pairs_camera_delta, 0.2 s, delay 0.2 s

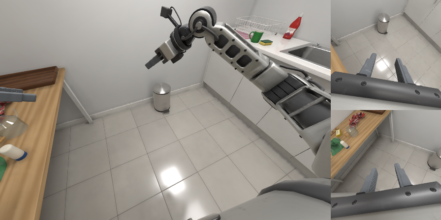R -49 -179 460, -70 23 68, 39 -67 63, 43. L -387 -40 333, 27 -3 96, 93 27 -25, 47. Base. Camera 577, 0 -69 -73

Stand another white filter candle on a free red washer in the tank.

R: position x=+0 y=+1 z=-2 rotation rx=+0.1 ry=+0.0 rz=+0.0 | L: position x=-1 y=+1 z=-1 rotation rx=+0.1 ry=+0.0 rz=+0.0 | base forward=+38 left=+2 turn_left=+5.2
